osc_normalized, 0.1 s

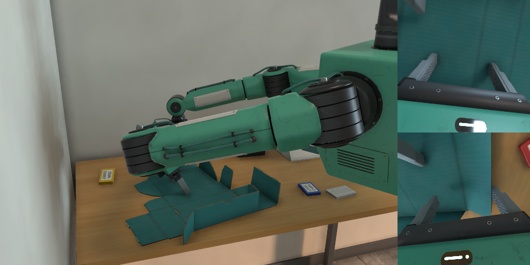R 734 -8 48, -11 2 -99, 94 -33 -11, 101. L 638 105 18, -16 -43 -89, -94 34 0, 99. Base. Camera -217 959 649, 63 -70 -34, -75 -66 0

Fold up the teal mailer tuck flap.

[-0.056, 0.017, 0.033, 0.004, 0.009, -0.001, -0.81, 0.000, 0.000, 0.000, 0.000, 0.000, 0.000, -0.81, 0.000, 0.000, 0.000]
